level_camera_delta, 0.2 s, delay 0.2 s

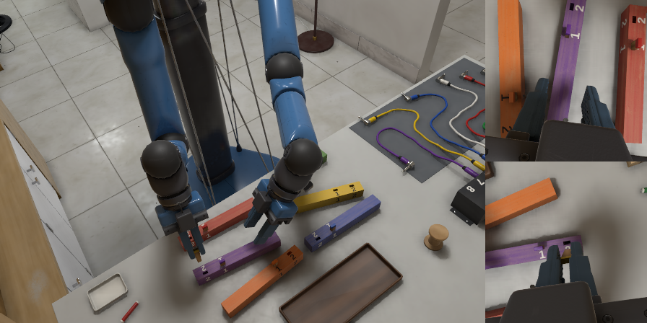R -180 765 419, 16 90 -40, -90 -3 -43, 12. L -50 795 475, -49 84 -23, -43 0 90, 40. Camera 1688, -8 75 65, 99 10 0

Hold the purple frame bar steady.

R502505495503500501488 L499510500
